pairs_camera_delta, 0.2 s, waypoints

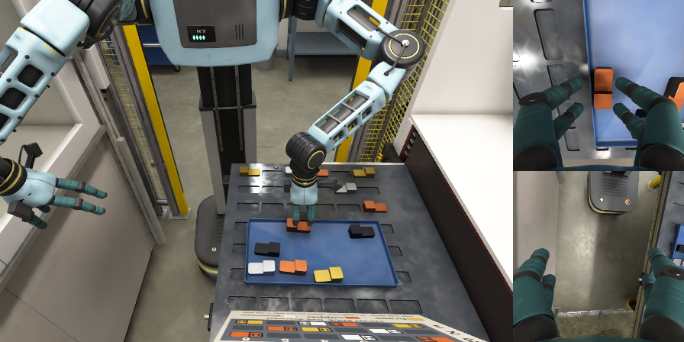R -388 80 622, 20 47 86, 97 -24 -10, 112, tips 19 -66 131, 19 66 131, -19 66 131, -19 -66 131. L 124 114 804, 7 71 70, -8 70 -71, 36, tips 19 27 131, 19 -26 131, -19 -27 131, -19 27 131. Base. Camera 721, -1 -71 -70

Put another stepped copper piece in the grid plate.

R: position x=+0 y=+0 z=+0 thumb thumb_x=+0 thumb_y=+0 thumb_z=+0 index index_x=+0 index_y=+0 index_z=+0 middle middle_x=+0 middle_y=+0 middle_z=+0 ring ring_x=+0 ring_y=+0 ring_z=+0 | L: position x=+6 y=+11 z=-3 rotation rx=-0.2 ry=+0.6 rz=+0.1 grip=+1 thumb thumb_x=+0 thumb_y=+0 thumb_z=+0 index index_x=+0 index_y=-1 index_z=+0 middle middle_x=+0 middle_y=+0 middle_z=+0 ring ring_x=+0 ring_y=+0 ring_z=+0 | base forward=+0 left=+0 turn_left=+0.0
